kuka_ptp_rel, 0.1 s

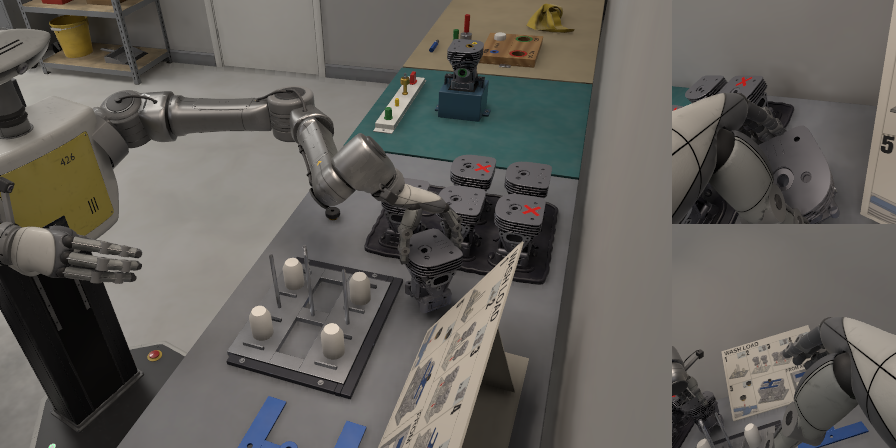R joints 45 51 5 140 -125 84 -89, 510 -128 311, 42 76 -49, 90 -29 33, 104, tips 9 -10 133, 25 112 135, 7 113 135, -11 113 131. L joints 81 48 -69 77 52 -89 107, 840 289 147, 20 -14 -97, -54 -84 1, 91, tips 10 3 133, 25 -104 135, 7 -105 135, -11 -105 131. Torso joints 623. Base. Camera 1228 -531 885, -48 65 -59, 83 55 -6

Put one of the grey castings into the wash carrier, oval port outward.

L: GRIP(76.0)
